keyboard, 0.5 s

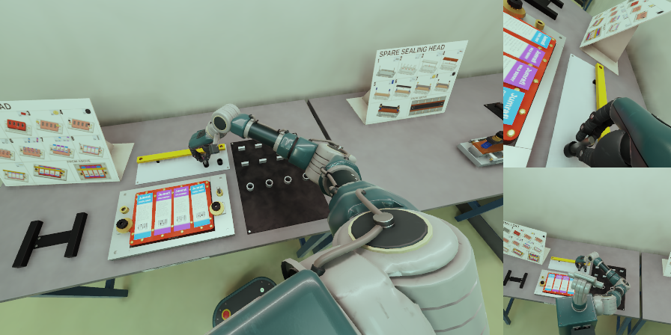R -181 607 449, 0 100 0, -99 0 13, 3, tips 14 38 124, 24 56 126, 6 57 125, -9 41 59, -21 40 53. Base. Head -30 56. Camera 1541, 0 83 55, 100 0 0

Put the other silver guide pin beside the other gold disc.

> a24 r31 s20 x3 thumb 0 1 -1 middle 0 -1 -1 ring -1 1 -2 little 0 1 -1
